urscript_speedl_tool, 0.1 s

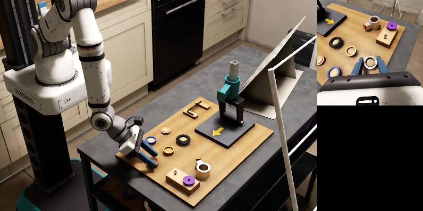R -36 927 994, 69 72 -9, -13 0 -99, 39. Base. Camera 969, -1 58 81, 100 2 0

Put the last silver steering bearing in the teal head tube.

speedl(in_tool([0.104, -0.041, -0.049, 0.10, 0.04, -0.08]), a=5)
rq_move(187)
set_base([0.000, 0.000, 0.00])
